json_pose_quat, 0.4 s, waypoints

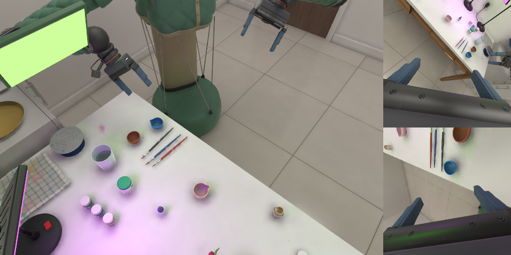R 536 -332 156, 44 41 -80, -49 -64 -59, 110. L 588 121 264, 43 -66 -62, -54 -74 40, 110. Camera 1234 -346 796, -57 17 -81, 35 94 -4
{"right": {"position": [0.536, -0.332, 0.156], "rotation": [0.281, -0.894, 0.319, -0.146], "gripper": 0.110}, "left": {"position": [0.588, 0.121, 0.264], "rotation": [0.302, 0.877, -0.201, 0.316], "gripper": 0.110}}

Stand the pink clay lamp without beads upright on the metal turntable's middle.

{"right": {"position": [0.575, -0.281, 0.125], "rotation": [0.301, -0.870, 0.366, -0.132]}, "left": {"rotation": [0.302, 0.876, -0.201, 0.317]}}
